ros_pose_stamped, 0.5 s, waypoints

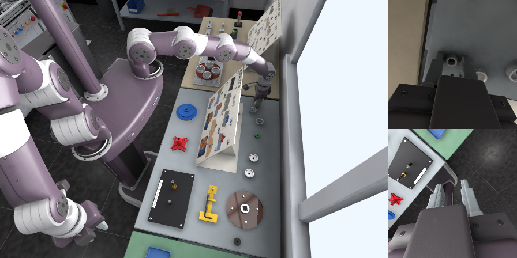R 230 -403 1125, 1 0 -100, -45 -89 0, 33. L 526 463 812, 0 0 -100, 31 -95 0, 33. Base. Camera 520 -375 1737, -23 50 -84, 93 38 -3
right_pose: {position: {x: 0.2301, y: -0.4027, z: 1.1251}, orientation: {x: 0.973, y: -0.230, z: 0.004, w: 0.001}}
right_gripper: {position: 0.0326}
left_pose: {position: {x: 0.5264, y: 0.4626, z: 0.8125}, orientation: {x: 0.987, y: 0.159, z: 0.001, w: 0.000}}
left_gripper: {position: 0.0330}
base: {forward: 0.0000, left: 0.0000, turn_left: 0.000}

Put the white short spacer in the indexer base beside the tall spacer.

right_pose: {position: {x: 0.2298, y: -0.4029, z: 1.1253}, orientation: {x: 0.973, y: -0.231, z: 0.004, w: 0.000}}
left_pose: {position: {x: 0.5266, y: 0.4622, z: 0.8138}, orientation: {x: 0.987, y: 0.159, z: 0.001, w: 0.001}}
left_gripper: {position: 0.0027}
